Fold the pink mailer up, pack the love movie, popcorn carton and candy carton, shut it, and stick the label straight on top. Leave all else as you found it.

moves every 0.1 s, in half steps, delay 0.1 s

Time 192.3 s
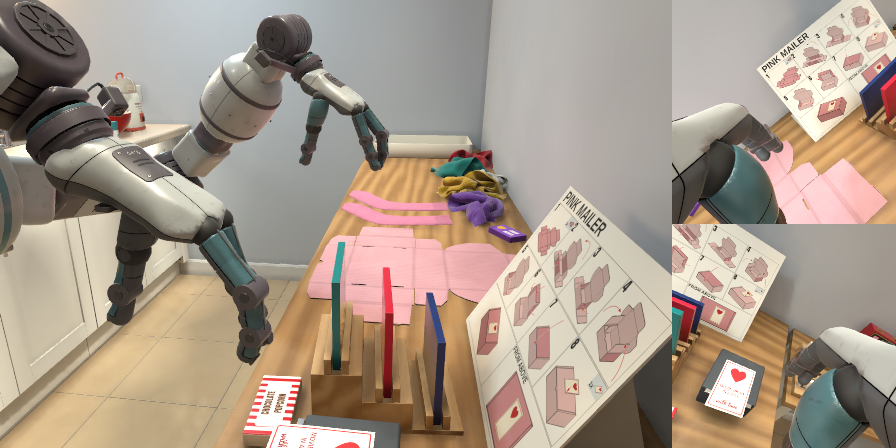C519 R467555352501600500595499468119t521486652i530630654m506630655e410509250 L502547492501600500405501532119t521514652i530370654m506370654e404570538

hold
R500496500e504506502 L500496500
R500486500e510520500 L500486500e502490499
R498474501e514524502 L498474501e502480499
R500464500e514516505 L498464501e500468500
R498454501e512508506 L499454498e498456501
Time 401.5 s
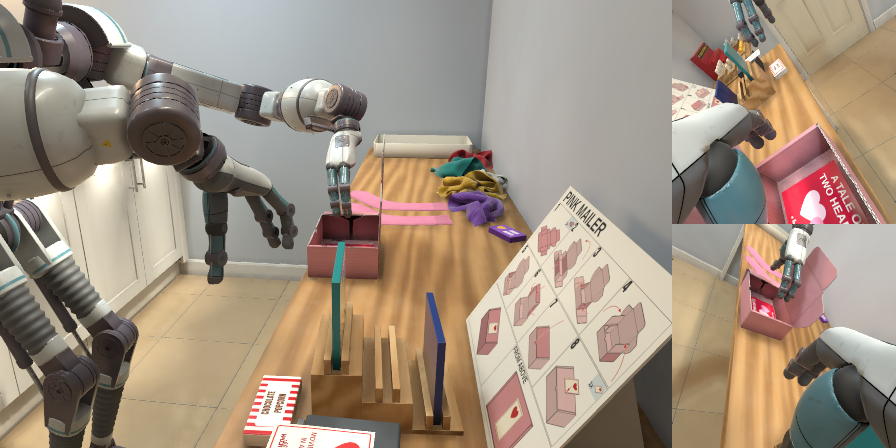C519 R469571425510599501549494587119t521486652i530627654m505630655e344524387 L502581544509600497500503600119t522534640i530352642m506352643e435537662

R528518424493464500500i500503499 L462464572495464504500
R526522422493464500500 L460472570495462504500
R528522421492464499500 L462474569497462502500
R526530422492464499500 L460474570497462502500
R524538429493468500500 L460470570497464502500
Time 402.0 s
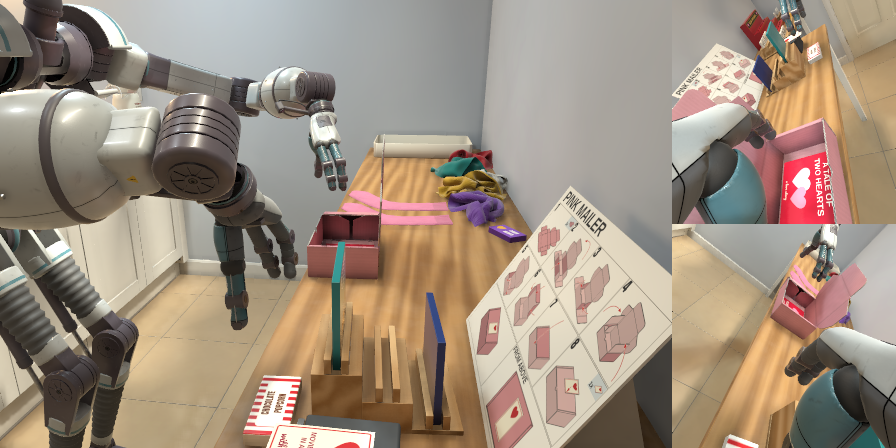C519 R476577405512599501518497598119t522486652i530630653m505630655e360529393 L492572562509600497467506594119t522529642i530352642m506352643e420532684

R515554454493478500500 L460472570495464504500
R507564480 L460472570495462504500
R501548494 L460472570497462502500e437464566
R499518498 L460470570497462502500
R499500498498500501500 L460470570497464502500
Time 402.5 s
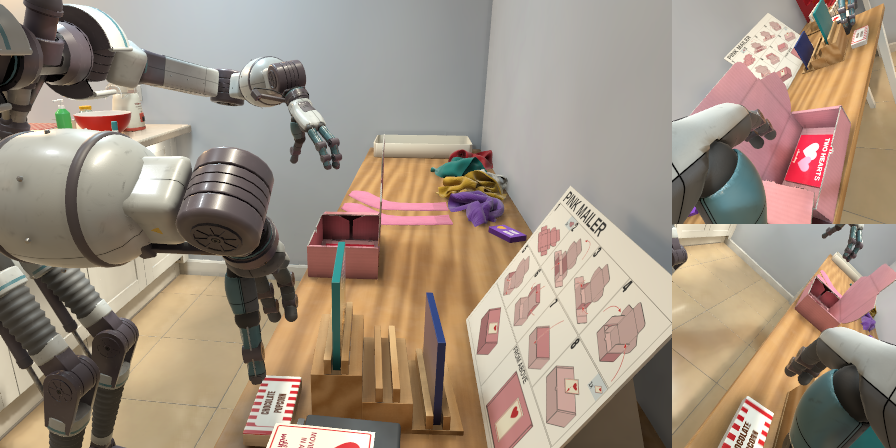C519 R478588399512599500508499600119t522486652i530630653m505630655e367532398 L481565580508600496437509577119t522529642i530352642m506352643e404524701

L460474570496464505500
L463472571497462502500
L465474567497464502500
L476484541498478501500
L491494514
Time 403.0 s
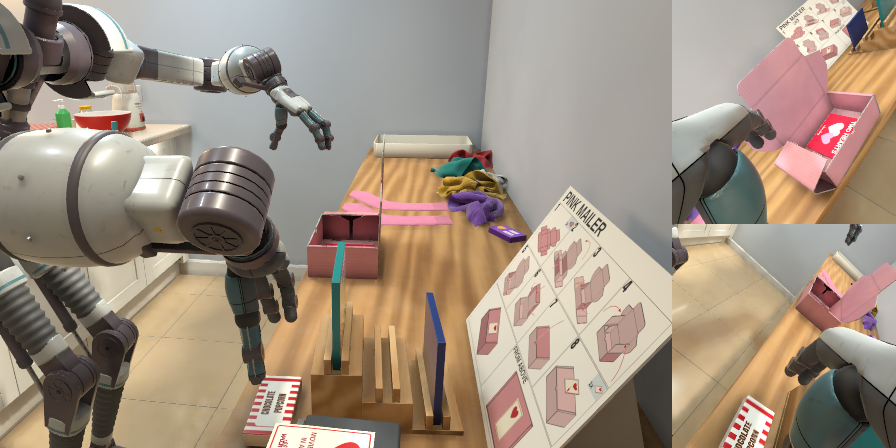C519 R478588399512599500508500600119t522486652i530630653m505630655e368533398 L472559596508600494417510555119t522529642i530352642m506352643e388516713

L500500500501500502500
hold
L502500499
hold
R498496501
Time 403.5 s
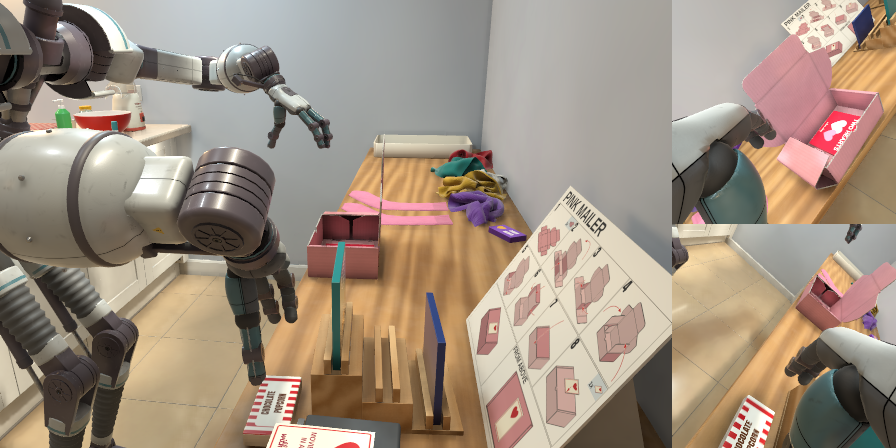C519 R478588399511599499508500600119t522486652i530630653m505630655e368533398 L472559596507600495417509555119t522529642i530352642m506352643e388516713

hold
hold
R499500498
hold
hold
